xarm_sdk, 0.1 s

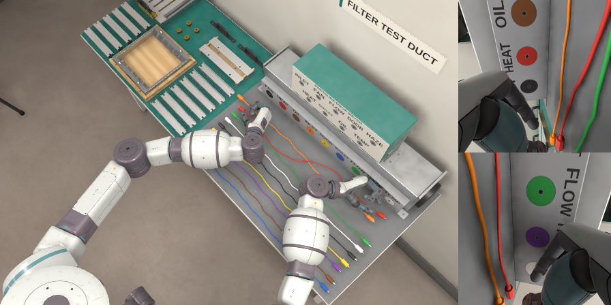R 1067 -304 56, 12 -87 -48, 99 10 7, 10, tips 21 37 153, 24 79 155, 9 54 93. L 1008 295 56, 6 87 -48, -100 2 -9, 9, tips 21 -37 153, 24 -79 155, 8 -54 93. Base. Camera 546 -370 1479, 18 37 -91, 75 -65 -12
right.set_servo_cartesian([1067.4, -303.7, 55.6, 171.5, 60.7, 88.5])
right.set_gripper_position(69)
right.move_thumb(21.3, 36.7, 153.5)
right.move_index(23.6, 79.2, 155.2)
right.move_middle(8.5, 54.4, 92.9)
left.set_servo_cartesian([1007.8, 295.3, 56.0, -169.9, 60.6, -82.3])
left.set_gripper_position(67)
left.move_thumb(21.2, -37.0, 153.0)
left.move_index(23.6, -79.0, 154.8)
left.move_middle(8.3, -54.5, 93.0)
base.move(0.0, 0.0, 0.0)

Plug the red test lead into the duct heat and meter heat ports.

right.set_servo_cartesian([1067.3, -302.7, 53.6, 171.5, 60.7, 88.5])
right.set_gripper_position(70)
right.move_thumb(21.7, 36.4, 153.4)
right.move_index(23.5, 79.6, 155.3)
right.move_middle(8.5, 54.6, 92.6)
left.set_servo_cartesian([1008.8, 297.6, 46.0, -169.9, 60.6, -79.3])
left.move_thumb(21.1, -36.8, 153.0)
left.move_index(23.4, -78.9, 154.8)
left.move_middle(8.2, -54.4, 93.3)
